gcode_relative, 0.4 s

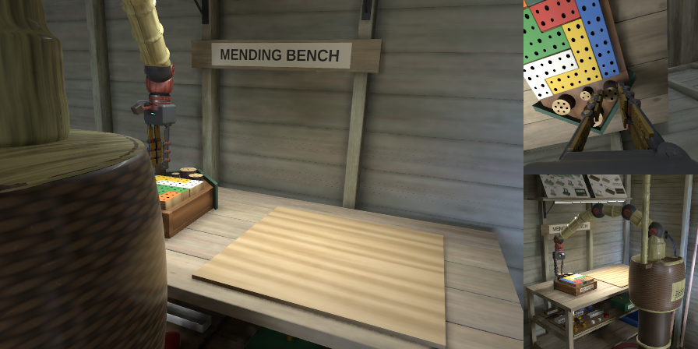R 722 338 965, 0 3 -100, 18 98 3, 30. Base. Camera -205 -421 1240, 88 39 -26, 41 -91 3

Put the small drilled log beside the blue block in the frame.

G91 G1 X-0.3 Y0.4 Z-19.2 A0.0 B0.0 C0.0 S20.1
